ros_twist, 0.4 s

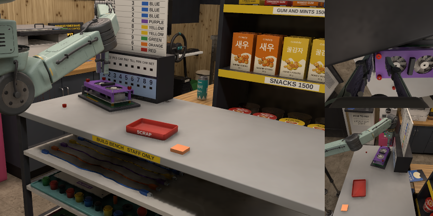R 784 340 118, 0 0 -100, -15 -99 0, 31. Base. Camera -123 -876 400, 69 66 -29, 70 -72 4

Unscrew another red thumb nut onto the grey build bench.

twist: {linear: {x: 0.000, y: 0.000, z: -0.057}, angular: {x: 0.01, y: -0.12, z: 0.08}}
gripper: {position: 0.008}
cmd_vel: {linear: {x: 0.000, y: 0.000}, angular: {z: 0.000}}
